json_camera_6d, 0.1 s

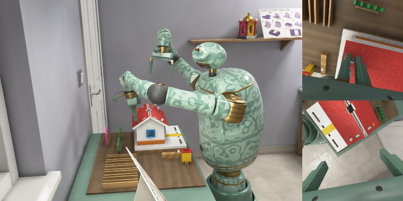R 54 -163 1604, -10 97 23, -96 -15 22, 110. L -81 94 1441, 17 95 28, -8 -27 96, 11. Base. Camera 1479, -3 -96 -28
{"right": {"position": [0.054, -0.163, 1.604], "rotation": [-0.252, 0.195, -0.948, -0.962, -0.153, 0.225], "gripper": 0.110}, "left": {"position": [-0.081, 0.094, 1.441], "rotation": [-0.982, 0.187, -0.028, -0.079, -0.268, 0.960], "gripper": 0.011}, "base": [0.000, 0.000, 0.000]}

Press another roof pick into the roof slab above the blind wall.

{"right": {"position": [0.055, -0.163, 1.604], "rotation": [-0.252, 0.195, -0.948, -0.962, -0.153, 0.225], "gripper": 0.110}, "left": {"position": [-0.076, 0.101, 1.444], "rotation": [-0.982, 0.189, -0.028, -0.079, -0.268, 0.960], "gripper": 0.007}, "base": [0.000, 0.000, 0.000]}
